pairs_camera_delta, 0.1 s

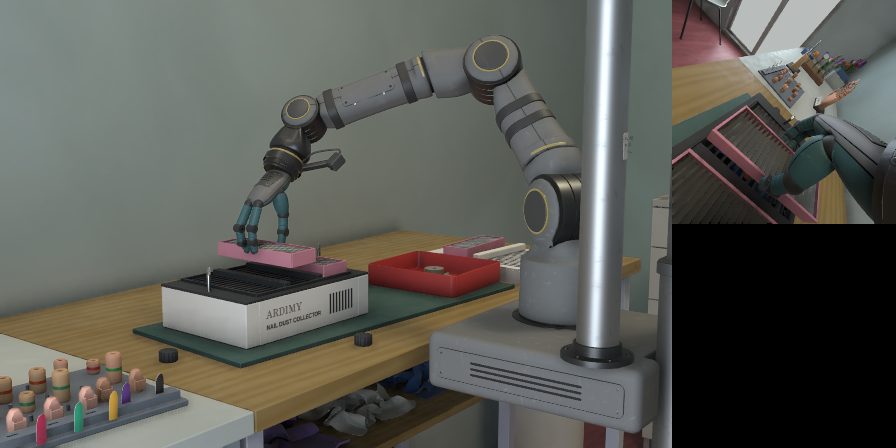R -109 30 1445, 1 99 15, -66 12 -74, 51, tips 13 8 104, 18 71 105, 3 72 105. Base. Camera 385, -1 -99 -15

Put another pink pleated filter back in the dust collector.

position x=-1 y=+7 z=+0 rotation rx=+0.0 ry=-0.1 rz=+0.4 grip=-15 thumb thumb_x=+1 thumb_y=+17 thumb_z=-2 index index_x=-1 index_y=-13 index_z=-1 middle middle_x=+0 middle_y=-4 middle_z=+0 | base forward=+0 left=+0 turn_left=+0.0
